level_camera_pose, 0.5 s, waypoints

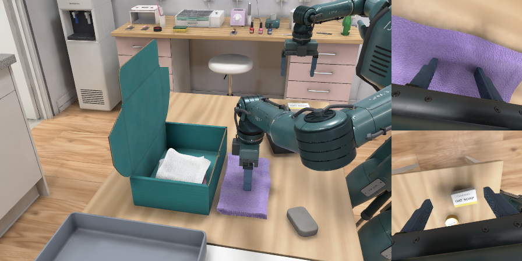R 366 482 1255, -1 100 0, 99 1 -12, 97. L 124 592 769, -1 100 0, -17 -1 -99, 70. Base. Camera 1411, -2 50 87, 100 3 0
R591620564499600500599501488097 L531648442499600500483499401070 B500500500

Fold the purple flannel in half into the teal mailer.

L531649442499600499483499401057
